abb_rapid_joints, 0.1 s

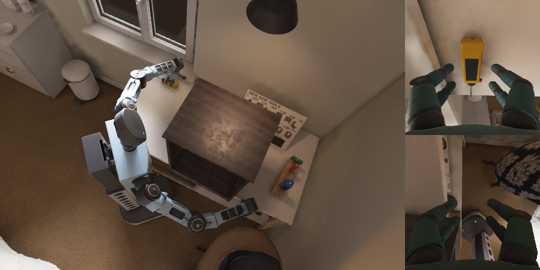R joints 54 46 -48 56 62 -88 132, 554 -436 832, 0 0 -100, -65 -76 0, 50, tips 18 -33 131, 19 33 131, -19 33 132, -19 -33 131. L joints 46 63 -50 54 63 -86 33, 431 607 811, -18 18 -97, -70 -72 0, 64, tips 19 40 131, 19 -40 131, -19 -40 131, -19 40 131. Torso joints 692. Base. Camera 133 -518 2448, 21 35 -91, 94 -34 8
T_ROB_R: MoveAbsJ [54.1,46.2,-47.6,56.3,62.3,-88.0,132.1], vmax, fine, tool0;
T_ROB_R: g_MoveTo 50.5;
T_ROB_R: Set_thumb [18.2,-33.4,131.0];
T_ROB_R: Set_index [18.6,33.3,131.0];
T_ROB_R: Set_middle [-18.6,33.5,131.5];
T_ROB_R: Set_ring [-18.6,-32.7,131.3];
T_ROB_L: MoveAbsJ [46.0,62.8,-50.1,54.2,62.7,-86.3,33.5], vmax, fine, tool0;
T_ROB_L: g_MoveTo 63.9;
T_ROB_L: Set_thumb [18.5,40.2,131.3];
T_ROB_L: Set_index [18.6,-39.9,130.8];
T_ROB_L: Set_middle [-18.6,-40.2,130.8];
T_ROB_L: Set_ring [-18.6,39.8,131.2];
Set_torso [692.1];
Set_base [0.0,0.0,0.0];

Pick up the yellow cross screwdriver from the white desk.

T_ROB_R: g_MoveTo 50.2;
T_ROB_R: Set_thumb [18.1,-33.3,131.1];
T_ROB_R: Set_index [18.6,33.0,131.0];
T_ROB_R: Set_middle [-18.6,33.3,131.6];
T_ROB_R: Set_ring [-18.6,-32.8,131.4];
T_ROB_L: MoveAbsJ [45.7,61.9,-50.4,52.8,62.4,-85.2,32.7], vmax, fine, tool0;
T_ROB_L: g_MoveTo 63.7;
T_ROB_L: Set_thumb [18.5,40.1,131.3];
T_ROB_L: Set_index [18.6,-39.7,130.8];
T_ROB_L: Set_middle [-18.6,-40.9,130.5];
T_ROB_L: Set_ring [-18.6,39.6,131.2];
Set_base [0.0,0.2,0.0];
